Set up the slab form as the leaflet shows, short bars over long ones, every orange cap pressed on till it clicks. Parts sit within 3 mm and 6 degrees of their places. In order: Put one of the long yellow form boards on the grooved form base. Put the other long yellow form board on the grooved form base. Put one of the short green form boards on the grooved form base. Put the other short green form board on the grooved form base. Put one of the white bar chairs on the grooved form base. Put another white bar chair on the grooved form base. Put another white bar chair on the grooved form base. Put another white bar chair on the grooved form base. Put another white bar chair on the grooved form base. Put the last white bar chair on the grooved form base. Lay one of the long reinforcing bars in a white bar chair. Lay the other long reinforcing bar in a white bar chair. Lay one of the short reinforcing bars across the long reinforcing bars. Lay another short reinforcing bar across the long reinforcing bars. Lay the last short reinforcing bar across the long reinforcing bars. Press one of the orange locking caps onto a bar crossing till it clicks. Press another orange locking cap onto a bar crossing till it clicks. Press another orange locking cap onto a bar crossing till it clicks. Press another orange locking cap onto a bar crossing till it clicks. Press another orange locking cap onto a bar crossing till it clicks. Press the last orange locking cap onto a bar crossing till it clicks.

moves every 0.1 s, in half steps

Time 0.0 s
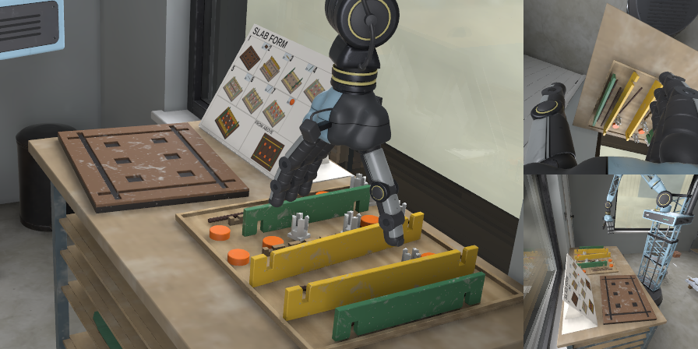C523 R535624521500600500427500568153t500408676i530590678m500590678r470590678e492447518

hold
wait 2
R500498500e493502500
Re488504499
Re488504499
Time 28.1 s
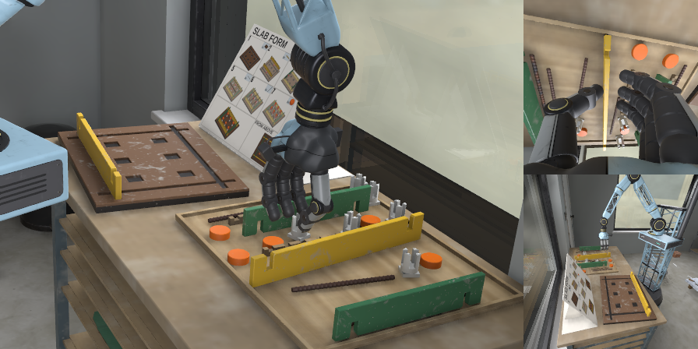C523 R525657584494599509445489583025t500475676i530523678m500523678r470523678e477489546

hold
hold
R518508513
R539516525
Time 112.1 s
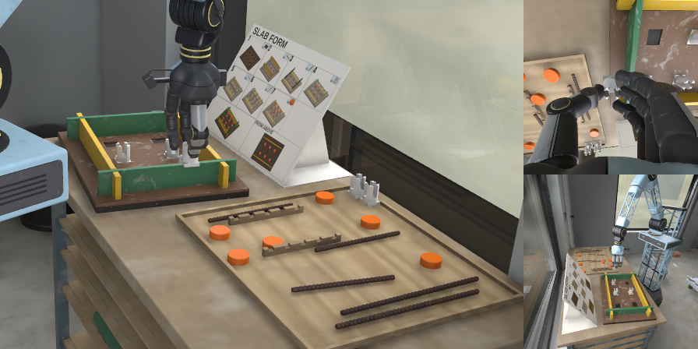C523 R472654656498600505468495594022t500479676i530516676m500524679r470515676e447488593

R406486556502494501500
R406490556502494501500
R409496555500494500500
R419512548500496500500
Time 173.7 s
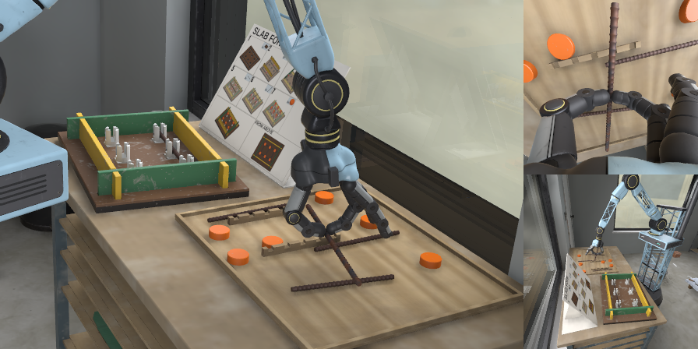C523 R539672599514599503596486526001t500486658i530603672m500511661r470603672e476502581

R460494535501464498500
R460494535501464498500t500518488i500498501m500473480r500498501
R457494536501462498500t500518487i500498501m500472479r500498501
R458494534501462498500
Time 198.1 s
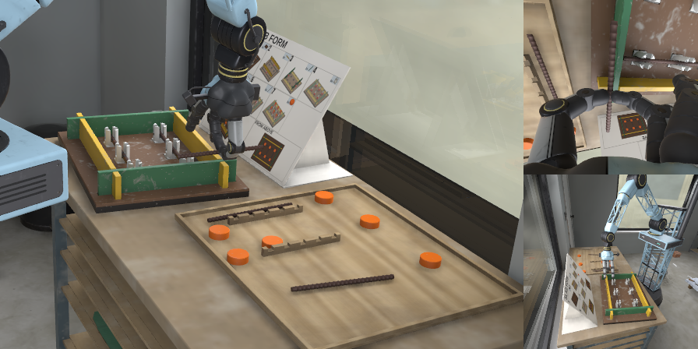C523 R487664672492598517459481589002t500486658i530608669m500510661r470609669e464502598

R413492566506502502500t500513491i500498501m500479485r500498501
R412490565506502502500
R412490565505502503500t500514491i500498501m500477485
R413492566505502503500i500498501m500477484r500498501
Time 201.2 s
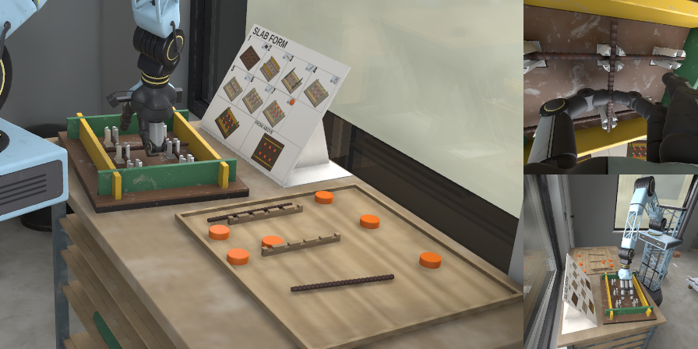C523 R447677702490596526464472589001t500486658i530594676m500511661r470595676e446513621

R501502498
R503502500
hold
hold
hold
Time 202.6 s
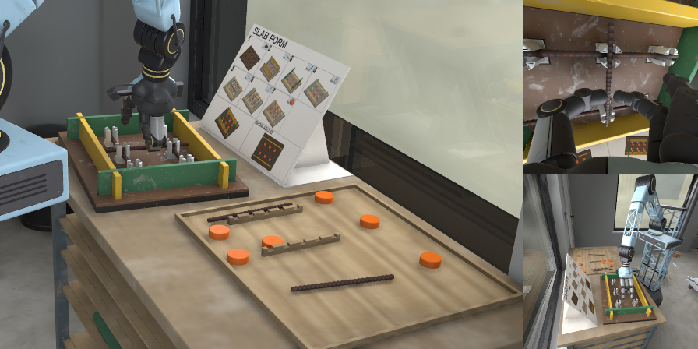C523 R447672702490596526464472589012t500481658i530598674m500516661r470599674e444509619

R520434472i500516490m500504499e493450458
R540460447496500499500i500515490r500515489e514462456
R558490426i500513491r500511491e533478457
R566508414496502499500i500509493r500509493e541486456
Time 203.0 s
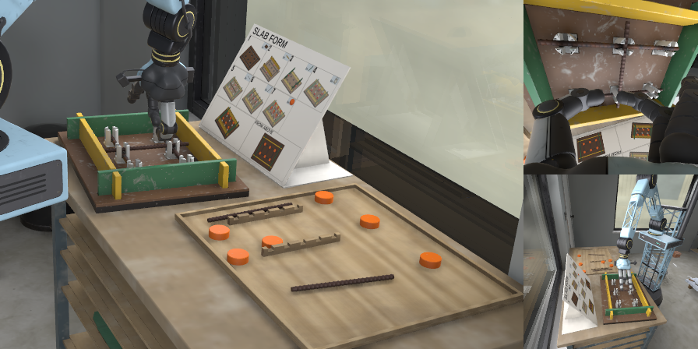C523 R455663691491597524464474589019t500478658i530621661m500520660r470619661e447501610

R567508413496502499500i500504496e541488456
R564506413494502498500i500503497e540488457
R566506414494500498500i500504496e537488458
R566506415494500498500
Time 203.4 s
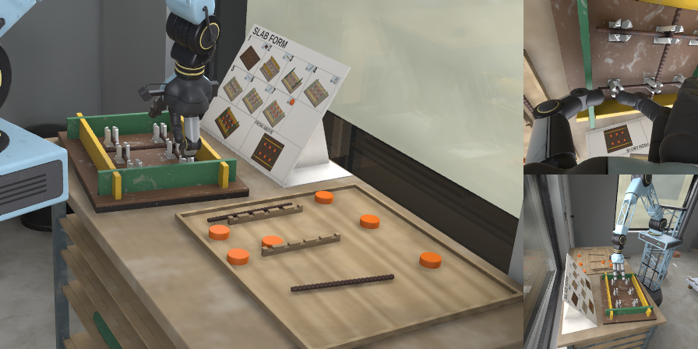C523 R470664673492597521464477591019t500477658i530621660m500520660r470625657e456498600

R564506413496502499500
R564508413496502499500
R564508413494500498500
R565506416494500498500
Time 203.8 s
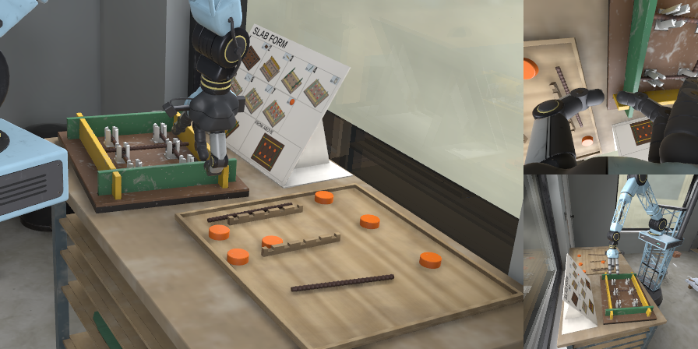C523 R484666654493598518465480591019t500477658i530621660m500520660r470624657e464497590

R563506415494502498500
R566508412494502498500
R566506415
R566506414496502499500
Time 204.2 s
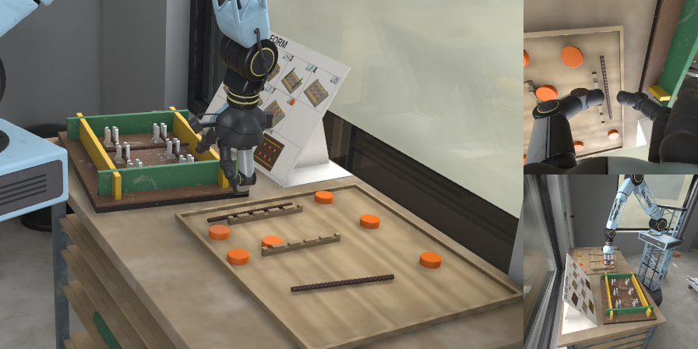C523 R498667635494599515465484592019t500477658i530621660m500520660r470624657e472496579

R567506413494502498500
R566506415494500498500
R564506413494500498500e523504465
R566508412494502498500
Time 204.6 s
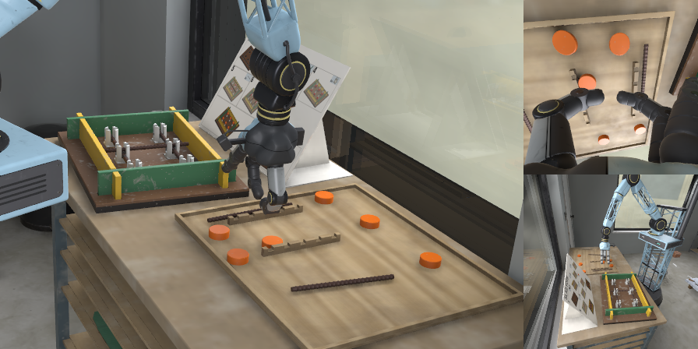C523 R513669616495599512466487593019t500477658i530621660m500520660r470624657e478497569

R565508416495502497500
R566506414495502497500
R564504413496502499500
R564506413496502499500
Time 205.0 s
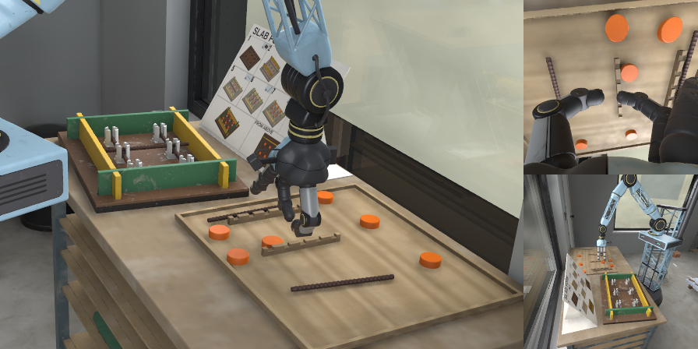C523 R527670598497600509467491594019t500477658i530621660m500520660r470624657e484499559

R563506415494500498500
R560506420494500498500
R553504430497502498500
R541504446497502498500
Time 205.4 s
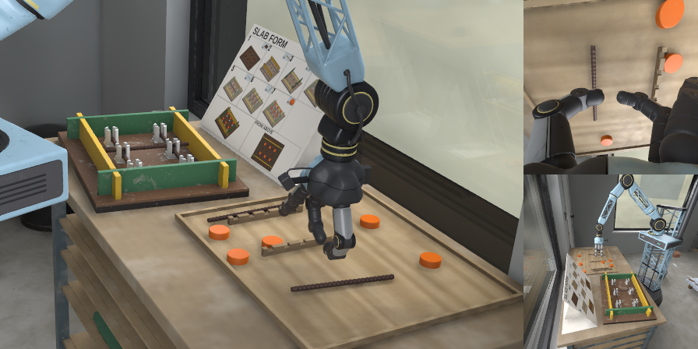C523 R540672581497600506467494594019t500477658i530621660m500520660r470624657e489502550

R527502465
R513502485
R503500495
hold
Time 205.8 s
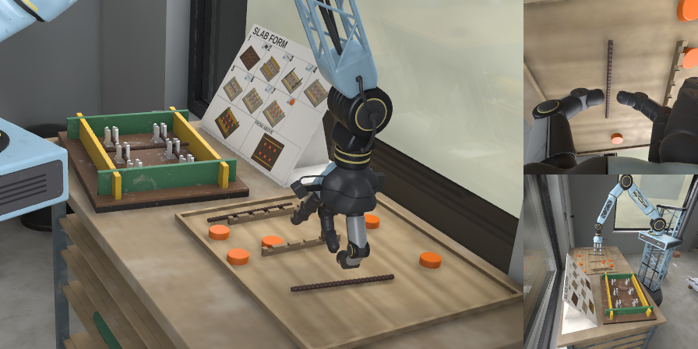C523 R544672576498600505467495594019t500477658i530621660m500520660r470624657e491503548

hold
R500500500
hold
hold
hold
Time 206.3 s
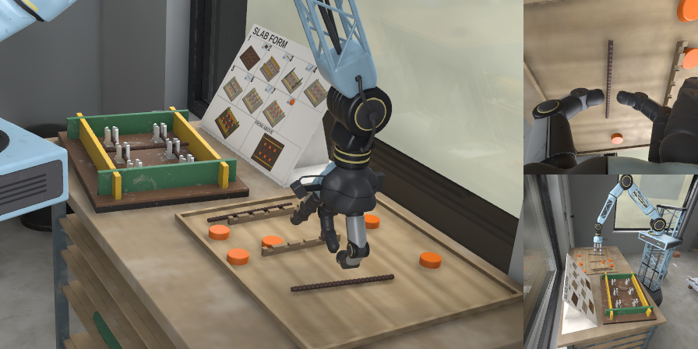C523 R544672576498600505467495594019t500477658i530621660m500520660r470624657e491503548

R508514503
R515528506
R517538507
R515538506e522532518
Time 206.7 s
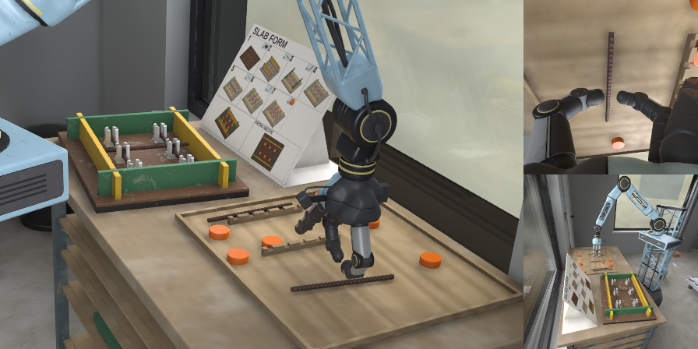C523 R546678577498600505467495594019t500477658i530621660m500520660r470624657e494507549

R510538503e518528516
R506536502e519526508
R503530500
R500524500
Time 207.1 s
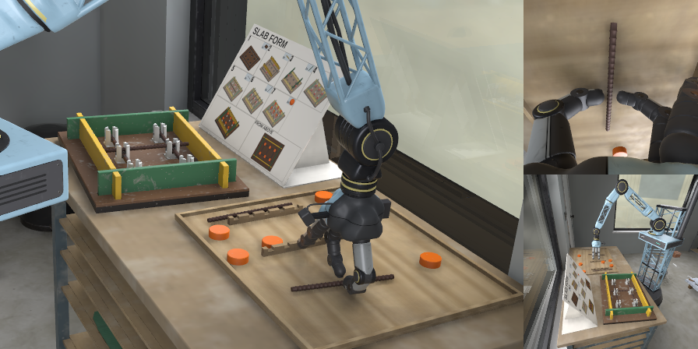C523 R548685577498600504467495594019t500477658i530621660m500520660r470624657e498513552

R500514500
R500504500
hold
hold
Rt500503500i500503497m500497500
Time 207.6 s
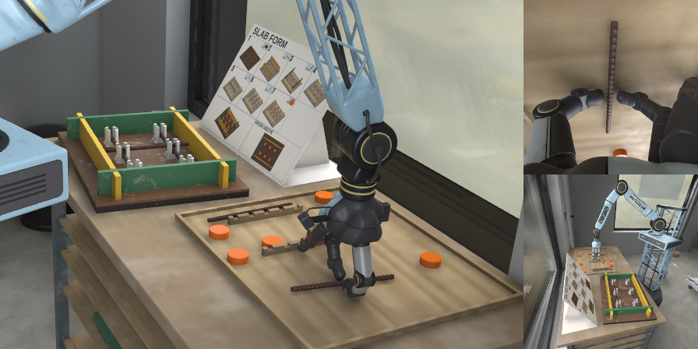C523 R548686577498600504467495594019t500478657i530621660m500520660r470624657e499514552

Rt500504500m500495500
Rm500495500
Rt500504501m500495500
Rm500495500
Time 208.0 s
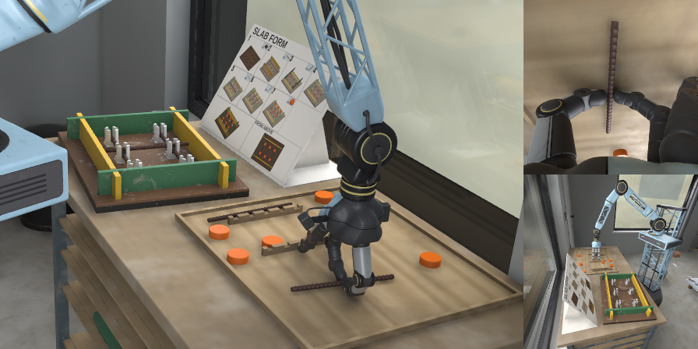C523 R548686577498600504467495594008t500482657i530620661m500514660r470624657e499514552

Rt500503501m500495500
Rt500504500m500495500
Rt500499500m500499499
Rt500501499i500503497m500495497r500499501
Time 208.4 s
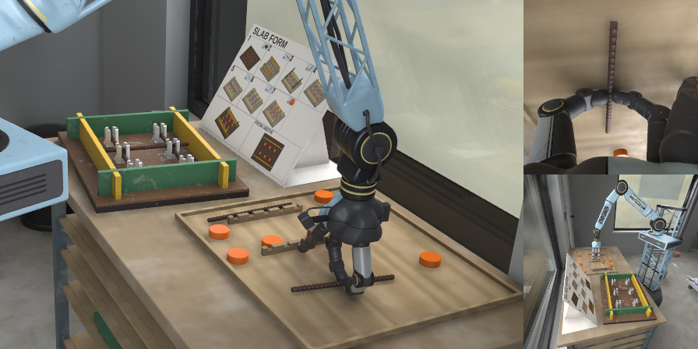C523 R548686577498600504467495594005t500484658i530620661m500511660r470624657e499514552

Rt500503499i500502498m500494497r500498502
Rt500503499i500501499r500497502
hold
Rr500499501
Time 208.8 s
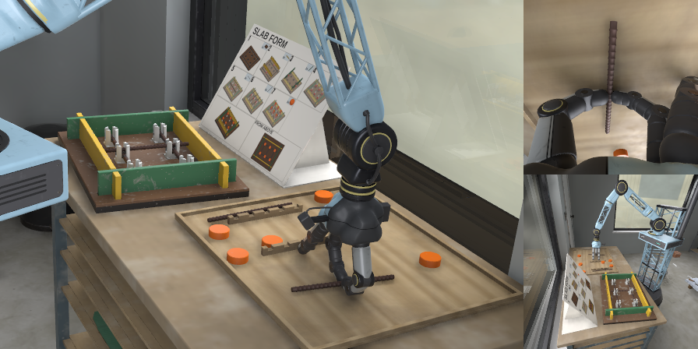C523 R548686577498600504467495594003t500484657i530618663m500510660r470622660e499514552

Rr500497502
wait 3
R499500502
R499498502
R500496500
R498492499
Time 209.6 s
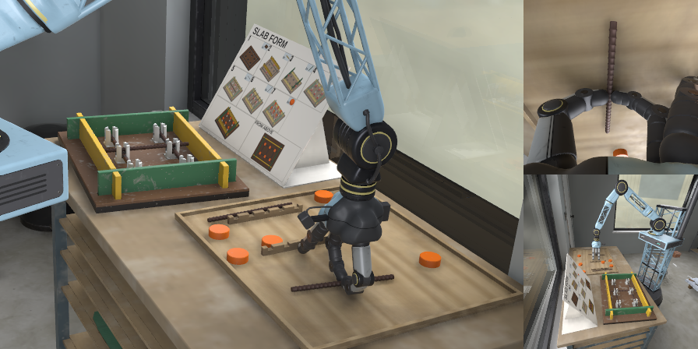C523 R548686577498600504467495594003t500484657i530618663m500510660r470618662e499514552

R498476499
R497460505t500504498i500502498m500495497r500500501
R485458521m500494497r500499501
R469466544502498501500
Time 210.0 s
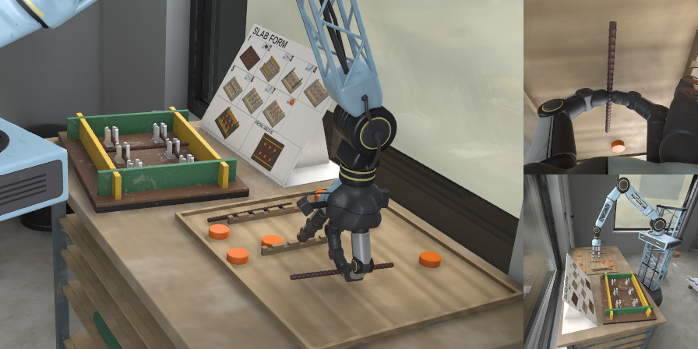C523 R546679579498600505467495594002t500484658i530617664m500510660r470618663e495509552

R452476567t500505498i500503498m500492496
R441482579502500501500t500506497m500491495r500498501
R435486587504498501500
R436488587504498501500t500507497i500501499m500489494r500498502
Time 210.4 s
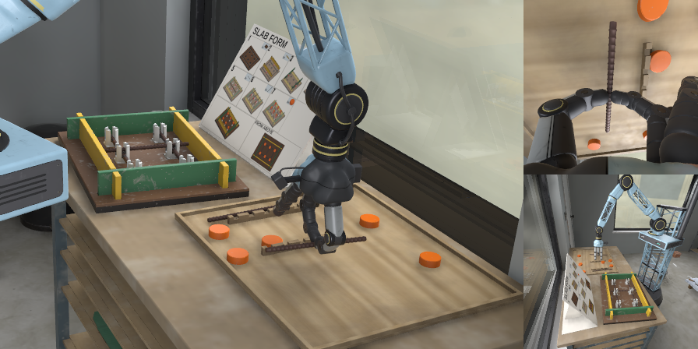C523 R534675595498600507466493594002t500484658i530619662m500510660r470615664e489504560

R436488587503500502500
R436488589505500503500t500508496i500498501m500488493r500498502
R436488587505498503500t500509495i500497502m500486492
R438486583504498501500i500496503m500486491
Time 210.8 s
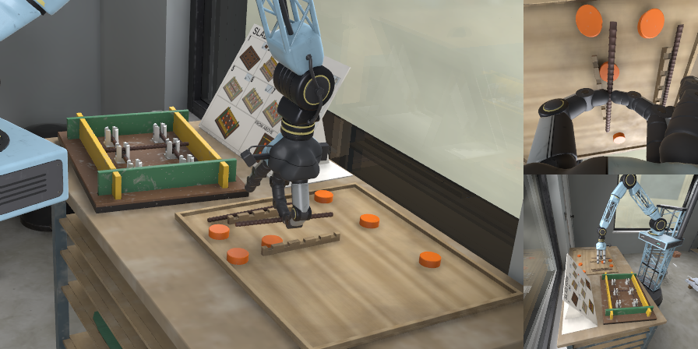C523 R520673614496599509466490593002t500485658i530617663m500510661r470613666e482501570

R437486588504498501500i500495504m500485491e462490549
R434486588503498502500t500510494i500495503m500484490r500499500e462492549
R434488586505500503500e465494546
R437488585t500511493i500497501m500483489r500498501e467494543
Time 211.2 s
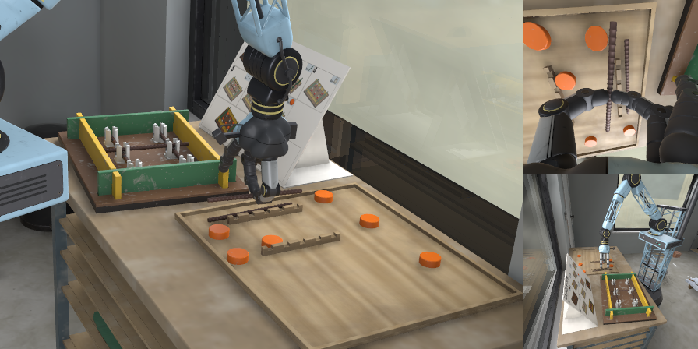C523 R506670633495599512465487593002t500485658i530611667m500510661r470612667e474499581

R436486587504498501500i500498501m500482488r500498502e467496543
R437486588504498501500
R436486587505498503500t500512493i500499501m500481488r500497502
R437486585505498503500t500513492i500499501m500480487r500499500
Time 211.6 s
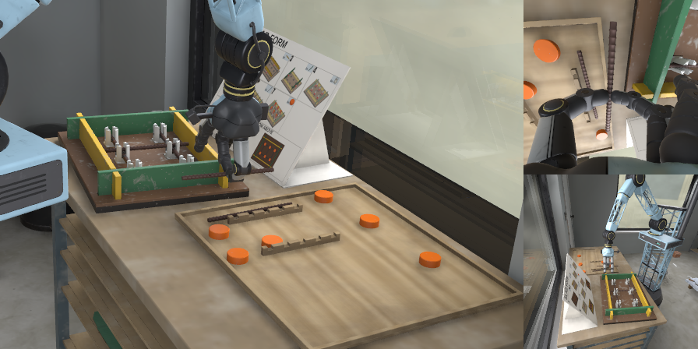C523 R492667652494599515465484592002t500485658i530609668m500510661r470610669e466499590

R437488585
R436486587504500501500i500498501m500479486r500498501
R436486587504500501500t500514491i500498502m500478485
R437486585506498502500
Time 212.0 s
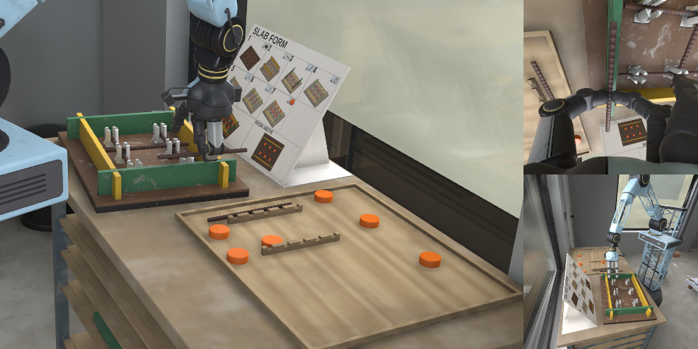C523 R478664670493598517465481592002t500485658i530608669m500510661r470608669e458499600

R437488588i500498501m500477484r500497502
R437488585504498501500t500515490m500476483
R436486587504500501500e454510543
R437486585506500502500t500516490i500498501m500475482r500498501e455512542
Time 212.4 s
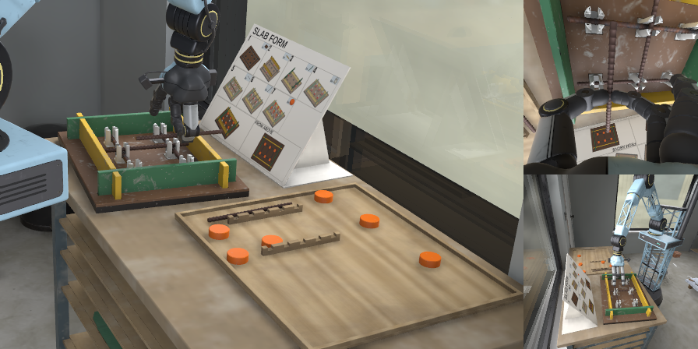C523 R464662689492598520464478591002t500485658i530605671m500510661r470605671e449501609

R437486585e458514539
R437486585504498501500t500517489i500498502m500474481r500498501e460516538
R436486587506498502500i500498501m500473480r500498501e460518538
R437488585e460520538
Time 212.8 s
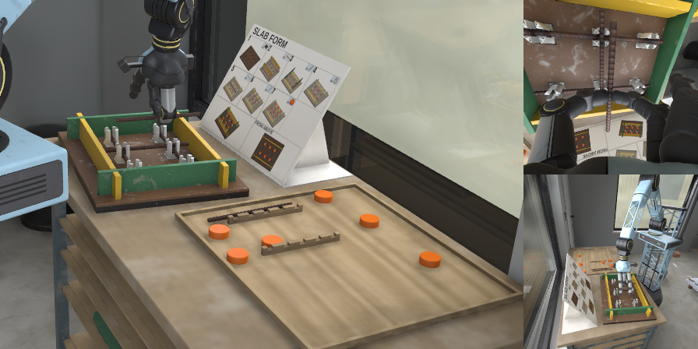C523 R450659708491597523463475590002t500485659i530603672m500510661r470603672e439505617

R439492582503500502500t500518488i500498501m500472479r500498501
R443502577503500502500t500518487i500498501m500471478r500498501
R458526559504500501500
R473546537t500519487i500498501m500470477r500498501
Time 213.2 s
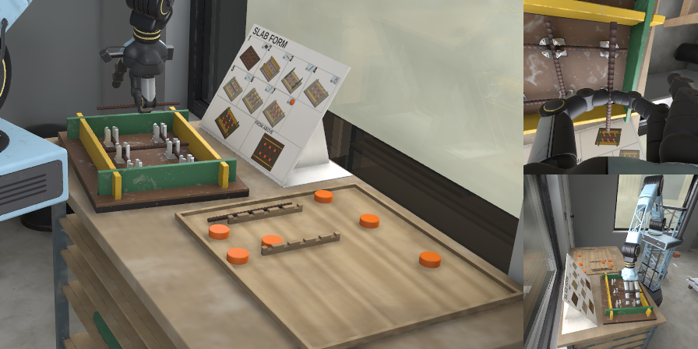C523 R438661724490596524463473589002t500485659i530601673m500510661r470601673e432512626

R487546518t500519486i500498501m500469476r500498501
R497536505
R501520498t500520485i500498501m500468474r500498501
R501508498
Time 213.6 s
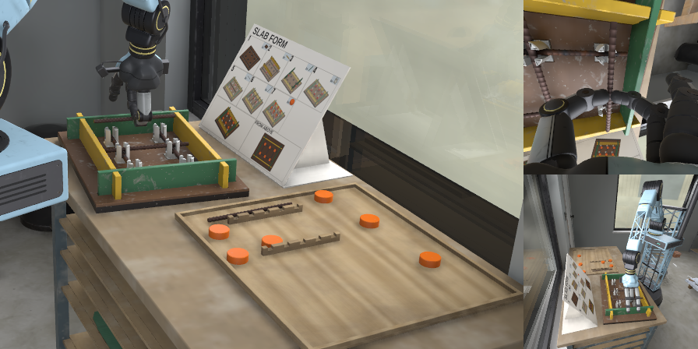C523 R437669727490596525463473589001t500485659i530599674m500510661r470600674e433517630

R500500500502500501500t500521485i500498501m500467473r500497501
hold
Rt500522484i500497501m500466472r500498501
hold
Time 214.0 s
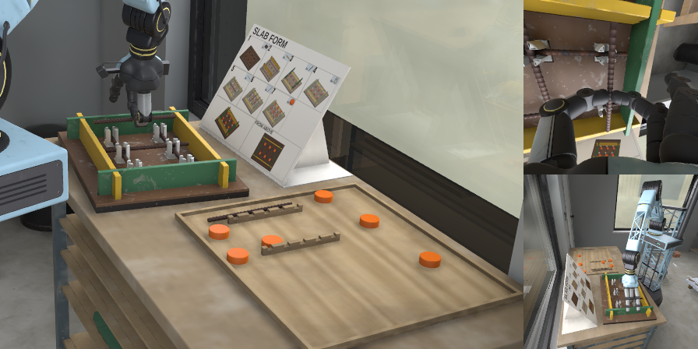C523 R437669727489596526463472589001t500485659i530596675m500510661r470597675e433518630

Ri500498501m500466471r500498501
hold
R501500498
R501502498500500497500
R501506498501500496500
R498512499
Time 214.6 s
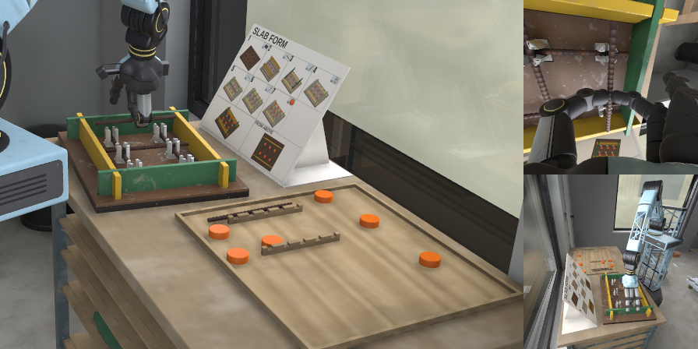C523 R437670727491596526463473589001t500486659i530595676m500510661r470595676e432518631

R500518497
R500520500
R500520500
R500520500
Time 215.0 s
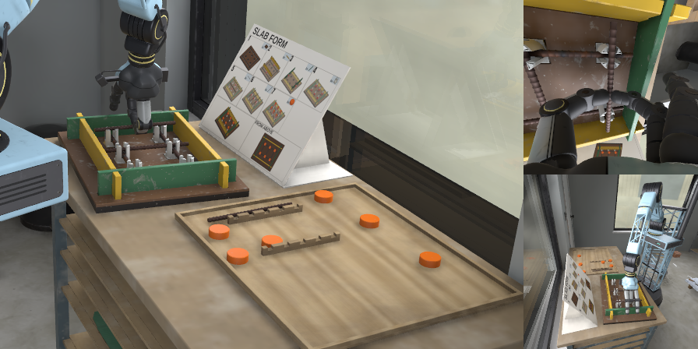C523 R437674727491596526463473589001t500485659i530595676m500510661r470595676e432520632

R500516500
R500510500
R500506500
hold
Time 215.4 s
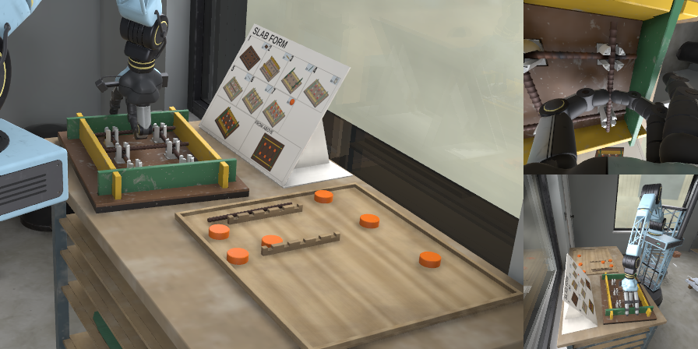C523 R437677727491596526463473589001t500486659i530595676m500510661r470595676e433522633

hold
hold
Rt500512492m500480487
Rt500499500m500499500
R500498500m500501500
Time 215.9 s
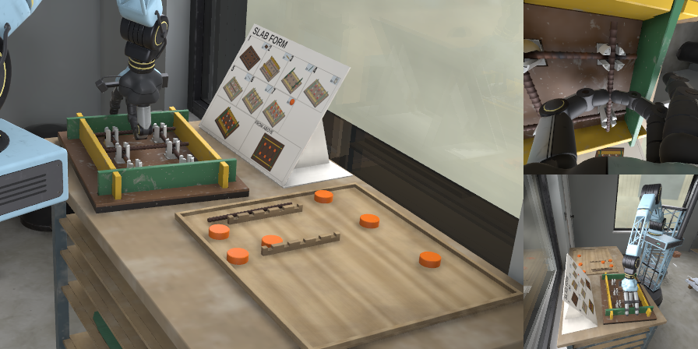C523 R437677727491596526463473589002t500485659i530595676m500510661r470595676e433522633

Rt500499500
R498496499t500499500m500502500
R500492497t500498500
R502476497t500495500i500502499m500505500r500502499
